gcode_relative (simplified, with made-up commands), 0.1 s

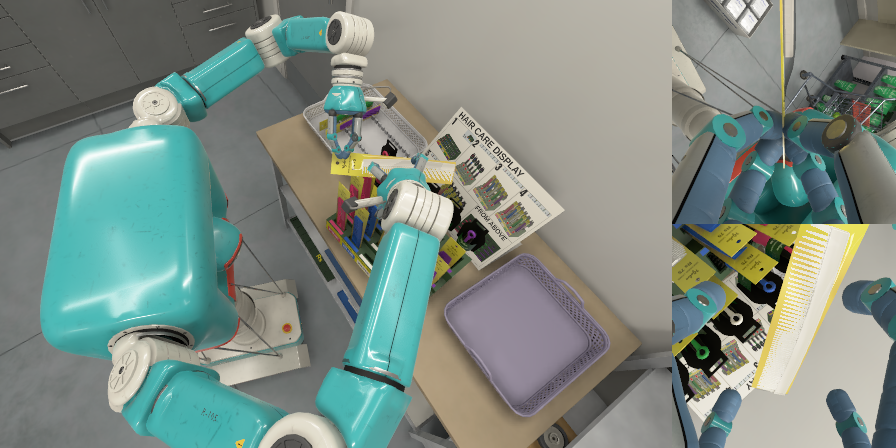R 487 -44 479, 26 66 -70, 65 42 64, 87, tips 0 -51 123, 51 0 123, 0 50 123, -50 0 123. L 409 68 453, -19 -68 -71, 56 -67 49, 0, tips 0 6 123, 6 0 122, 0 -6 122, -6 0 123. Base. Camera 276 -353 981, 14 44 -89, 97 -23 4

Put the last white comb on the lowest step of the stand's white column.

T1 G91 G1 X2.9 Y9.9 Z-2.7 A0.8 B2.6 C-1.9 S87.6
T2 G91 G1 X-0.1 Y0.0 Z0.3 A-0.2 B0.0 C0.0 S0.0
T2 M100 (ring) -0.1 1.0 0.5
